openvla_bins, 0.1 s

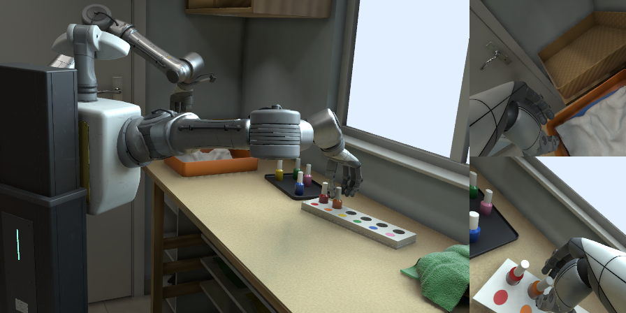R 300 102 1444, -5 97 25, 80 -11 60, 36, tips 14 24 135, 25 77 136, 7 77 136, -12 77 131. L -186 -124 1838, 0 99 16, 46 14 -88, 28, tips 15 -28 134, 25 -72 135, 6 -73 136, -11 -73 131. Base. Camera 517, 5 -97 -25

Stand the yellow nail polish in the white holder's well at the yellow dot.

128 126 128 128 128 128 89 128 128 128 128 128 128 128 128 128 128 128 128 128 128 128 128 128 128 69 128 128 128 128 128 128 128 128 128 128 128 128 128 128 128
